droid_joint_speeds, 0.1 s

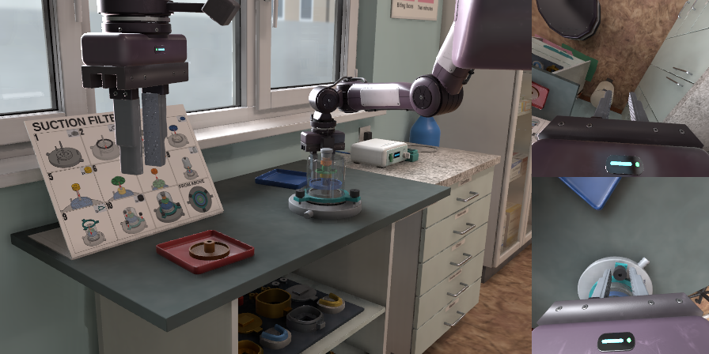R joints 20 19 31 62 -71 -84 -90, 474 -451 70, 0 0 -100, -80 -60 0, 32. L joints -14 112 1 101 -71 18 106, 400 496 319, 0 0 -100, 0 100 0, 30. Torso joints 856. Base. Camera 92 948 438, 35 -90 -25, -93 -37 1

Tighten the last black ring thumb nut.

[0.00, 0.00, 0.00, 0.00, 0.00, 0.00, 0.00, 0.89, 0.00, 0.00, 0.00, 0.00, 0.00, 0.00, 0.00, 0.72, 0.000, 0.000, 0.000, 0.00]
